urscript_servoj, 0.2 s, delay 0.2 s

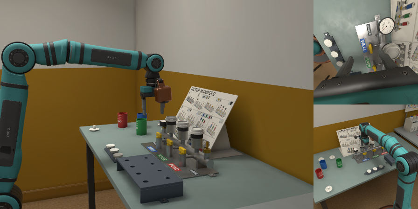R joints -7 5 93 0 82 89, 706 74 170, 0 0 -100, 99 13 0, 76. Camera 380 -1315 439, 24 96 -16, 97 -24 0
servoj([-0.1145, 0.0862, 1.6150, 0.0000, 1.4330, 1.5598])
rq_move(80)

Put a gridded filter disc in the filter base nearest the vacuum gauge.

servoj([-0.1565, -0.0712, 1.8853, -0.0013, 1.3302, 1.6021])
